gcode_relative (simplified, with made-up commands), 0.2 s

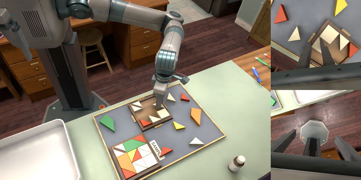R 361 23 319, 0 0 -100, 0 -100 0, 128. L 375 578 40, 0 0 -100, 93 -36 0, 29. Base. Camera 923 447 776, -65 3 -76, 4 100 0

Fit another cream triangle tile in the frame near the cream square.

T2 G91 G1 X0.0 Y0.0 Z0.0 A0.0 B0.0 C0.0 S43.6
